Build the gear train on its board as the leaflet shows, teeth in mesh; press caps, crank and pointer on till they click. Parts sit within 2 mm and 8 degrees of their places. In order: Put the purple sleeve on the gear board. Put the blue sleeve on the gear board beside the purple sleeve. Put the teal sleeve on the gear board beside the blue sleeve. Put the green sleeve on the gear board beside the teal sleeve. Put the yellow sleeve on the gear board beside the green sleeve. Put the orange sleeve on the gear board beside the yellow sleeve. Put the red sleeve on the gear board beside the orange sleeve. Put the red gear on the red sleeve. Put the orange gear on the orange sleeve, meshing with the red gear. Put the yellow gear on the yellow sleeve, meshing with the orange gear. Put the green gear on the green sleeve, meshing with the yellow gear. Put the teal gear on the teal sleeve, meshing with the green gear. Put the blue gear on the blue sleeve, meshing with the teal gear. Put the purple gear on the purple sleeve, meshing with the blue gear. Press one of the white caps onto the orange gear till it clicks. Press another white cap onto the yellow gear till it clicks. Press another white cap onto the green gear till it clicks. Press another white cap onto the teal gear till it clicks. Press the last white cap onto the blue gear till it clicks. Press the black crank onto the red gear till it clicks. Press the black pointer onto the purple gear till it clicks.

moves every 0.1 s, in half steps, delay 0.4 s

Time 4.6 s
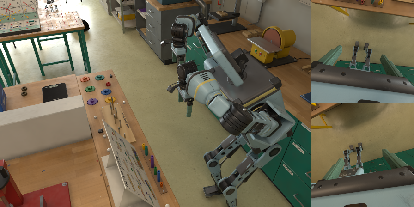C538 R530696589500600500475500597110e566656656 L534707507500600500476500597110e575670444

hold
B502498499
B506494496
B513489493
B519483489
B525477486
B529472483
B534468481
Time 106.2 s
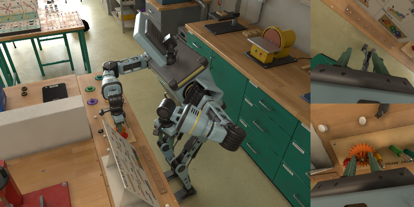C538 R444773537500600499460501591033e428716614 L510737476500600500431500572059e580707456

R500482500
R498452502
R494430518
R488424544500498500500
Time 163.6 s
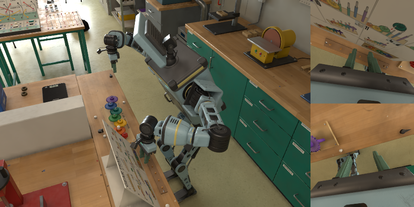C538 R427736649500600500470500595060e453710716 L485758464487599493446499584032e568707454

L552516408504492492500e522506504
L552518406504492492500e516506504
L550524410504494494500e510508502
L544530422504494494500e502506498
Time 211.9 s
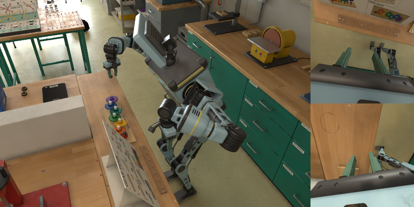C538 R422751655497600503576500565036e461714721 L511737476500600500465500594060e581708456

R474526606498498498500e548514520
R476540598
R476554588
R482570566500500500500
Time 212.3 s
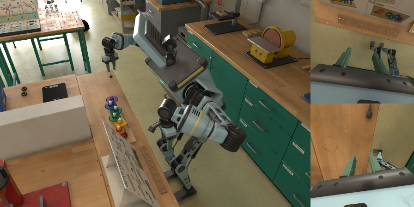C538 R416752679499600501576500565036e475715728 L511737476500600500465500594060e581708456

R488574540
R494564518
R498546504
R500522500
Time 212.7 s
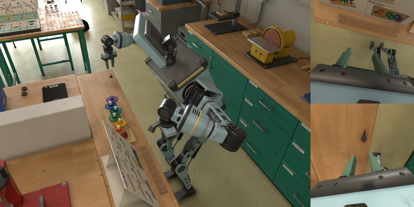C538 R411762699500600500575500566036e482717730 L511737476500600500465500594060e581708456

hold
R500500500
hold
R500508498
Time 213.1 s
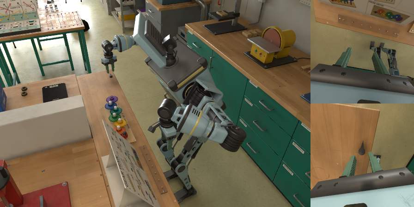C538 R410774703500600500575500566036e482716731 L511737476500600500465500594060e581708456

R500528498500502500500
R498544498e496508500
R498542498500502500500
R498530498
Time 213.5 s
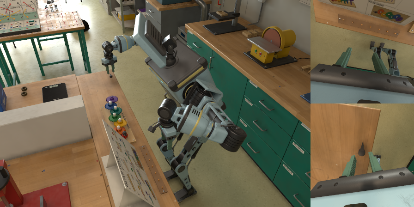C538 R410775703500600500575500566036e483716731 L511737476500600500465500594060e581708456

hold
R500504500
R500500500500500500475
hold
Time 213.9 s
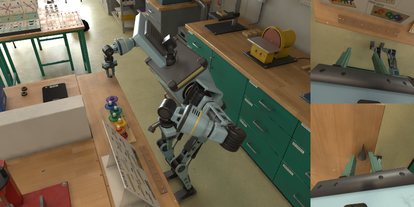C538 R410783702500600500576500565036e481717730 L511737476500600500465500594060e581708456

hold
hold
hold
hold
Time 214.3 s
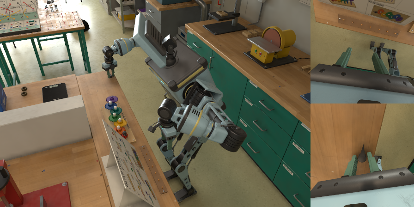C538 R410784702500600500576500565022e481717730 L511737476500600500465500594060e581708456

R502478490500498500500
R504458474500492500500
R508450448500484500500
R512456422500478500500
R516462406500474500500
R516470402500472498500
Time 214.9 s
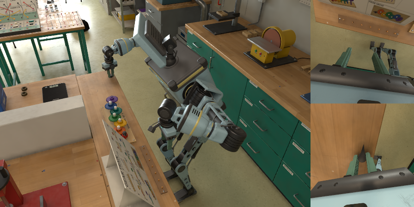C538 R410782702500600500576500565021e481717730 L511737476500600500465500594060e581708456

R516474402500472498500
R516474402500472500500
R516474402500472500500
R518472400498470500500
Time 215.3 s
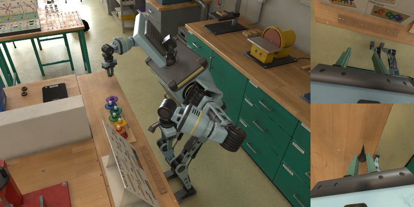C538 R413771684499600500563500578021e475716728 L511737476500600499465500594060e581708456

R516474402498472498500
R514474402500472498500
R516474400500472500500e424486444
R516472400500472500500e426480438
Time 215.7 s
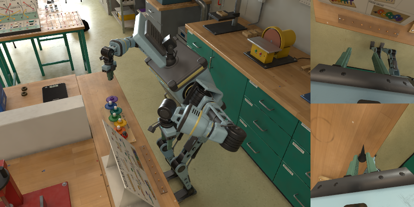C538 R416766662500600500545500589021e462715722 L511737476500600499465500594060e581708456

R516472400500472500500e428478430
R516474402500472500500e432480424
R516472400498470500500
R516474400500472500500
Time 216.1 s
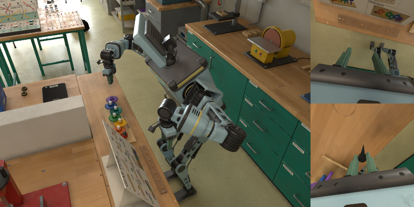C538 R420760641500600500526500597021e446713710 L511737476500600499465501594060e581708456

R516474402500472500500
R514474402500472500500
R514480412498474500500e466480414
R512488426498478500500e476480430
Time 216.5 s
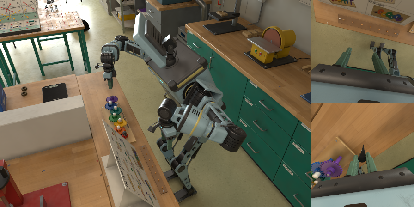C538 R423754619500600500504500600021e432708693 L511737476500600499465500594060e581708456

R508500450498486500500
R504510472500492500500
R502510488
hold
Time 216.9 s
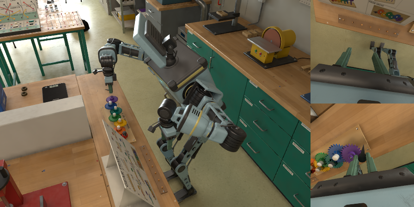C538 R426749599500600501485499599021e424704674 L511737476500600500465500594060e581708456

hold
hold
hold
R500502500
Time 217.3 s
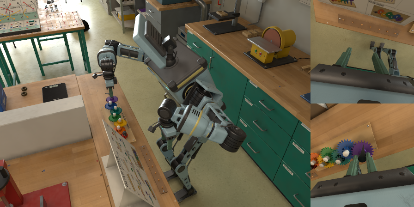C538 R427751594500600500479500598021e423705670 L511737476500600499465500594060e581708456

R500504502
R500506502
R500506500
R500508500
R502508500
R500510500
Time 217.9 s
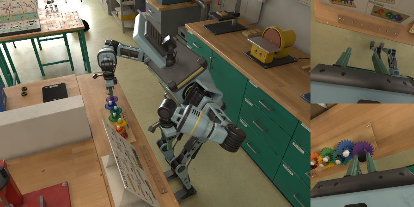C538 R427751594500600500479500598021e423705671 L511737476500600500465500594060e581708456

hold
R500504500
hold
R500500500
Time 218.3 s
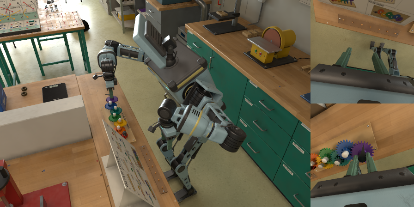C538 R428753594500600500479500598021e423706671 L511737476500600500465500594060e581708456

hold
R500502500
R500506500
R500510500
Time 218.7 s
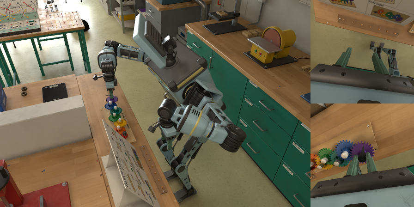C538 R428754594500600500479500598021e423706671 L511737476500600500465500594060e581708456

R500512500
R500516500
R500520500
R498524500
hold
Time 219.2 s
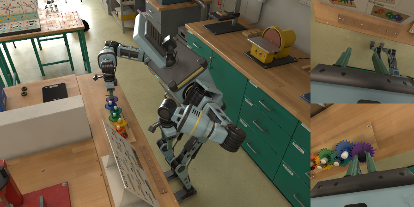C538 R428754594500600500479500598021e423707671 L511737476500600499465500594060e581708456

hold
R500518500
R500514500
R500510500
R500506500
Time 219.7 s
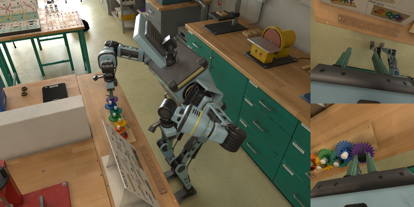C538 R428754594500600500479500598021e423707671 L511737476500600500465500594060e581708456

R500500500
R500498500
hold
R500498500
hold
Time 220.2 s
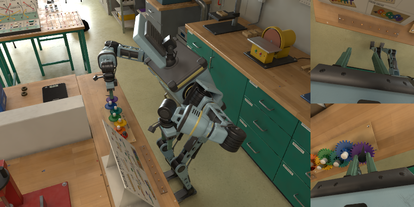C538 R428754594500600500479500598021e423707671 L511737476500600500465500594060e581708456

hold
R500500500500500500510
hold
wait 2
R500494500
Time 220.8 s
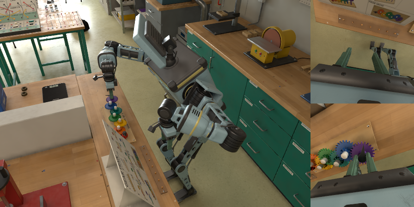C538 R428754594500600500479500598021e423707671 L511737476500600500465500594060e581708456

R502466504
R504440512500500500538
R510428534
R516436560e522470550
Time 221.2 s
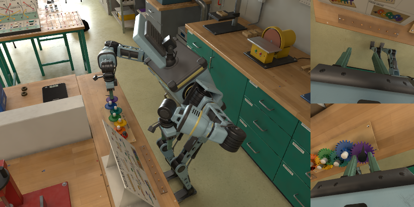C538 R428754594500600500479500598031e423707671 L511737476500600500465500594060e581708456

R522456580
R524478590
R524494592
R522496586500500500500
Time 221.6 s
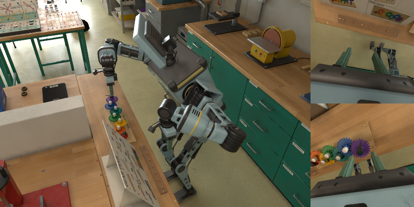C538 R429742599500600500479500598063e426701677 L511737476500600500465500594060e581708456

R520498570
R514500550
R508500524
R502500506
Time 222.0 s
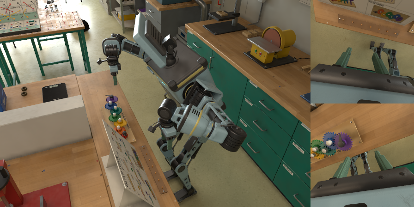C538 R434737618500600500479500598069e434703695 L511737476500600500465500594060e581708456

hold
hold
hold
hold
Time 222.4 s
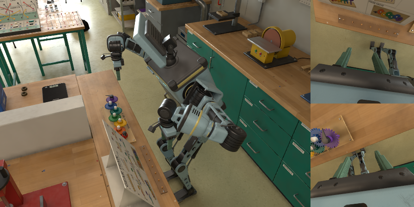C538 R436736627500600500479500598069e438704701 L511737476500600500465500594060e581708456

hold
hold
hold
hold
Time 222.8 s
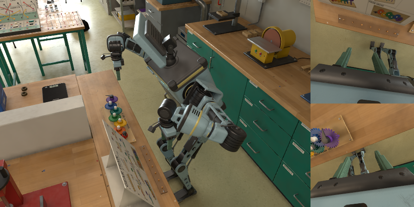C538 R436736627500600500479500598069e438704701 L511737476500600500465500594060e581708456

hold
hold
hold
hold
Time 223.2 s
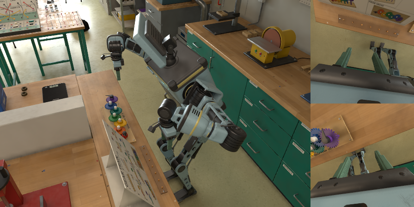C538 R436736627500600500479500598069e438704701 L511737476500600500465500594060e581708456

hold
hold
hold
hold
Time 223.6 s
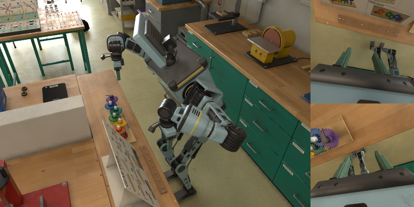C538 R436736627500600500479500598069e438704701 L511737476500600500465500594060e581708456

done
